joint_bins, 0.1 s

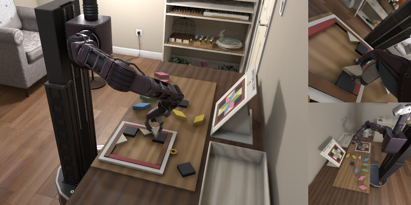R joints 93 41 -123 95 115 -76 -130, 407 -193 69, 14 -2 -99, -98 11 -15, 30, tips 13 17 104, 20 60 105, 5 60 105, -8 34 51, -18 34 46. Torso joints 643. Base. Camera 625 -1131 824, -20 82 -54, 97 26 3

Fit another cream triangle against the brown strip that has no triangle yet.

128 128 128 128 128 128 128 48 128 128 128 128 128 128 128 128 128 128 128 128 128 128 128 128 130 112 130
